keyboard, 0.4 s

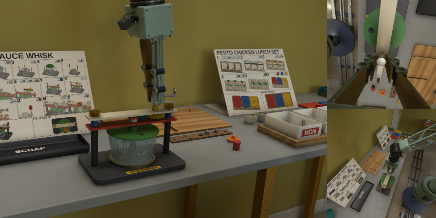R -9 240 971, 13 99 8, -47 0 88, 25. Base. Camera 1303, 2 28 96, 100 -6 0

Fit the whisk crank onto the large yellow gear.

> d1 f2 x24
